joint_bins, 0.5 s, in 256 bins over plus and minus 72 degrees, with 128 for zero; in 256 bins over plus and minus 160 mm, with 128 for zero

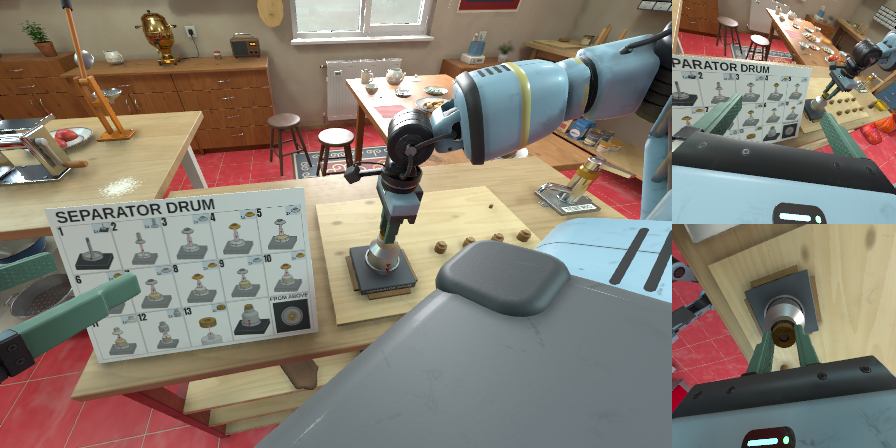R joints -9 116 20 123 -78 65 -15, 392 -370 148, 1 3 -100, 84 -54 0, 29. L joints 93 52 -53 141 64 -53 -138, 415 56 337, 49 -79 -38, -82 -56 12, 110. Torso joints 439. Base. Head -38 44. Camera 160 -50 535, 57 -44 -69, -62 -79 0

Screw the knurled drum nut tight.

133 135 119 128 133 120 225 42 128 128 128 128 128 128 128 255 128 128 128 128 128 128
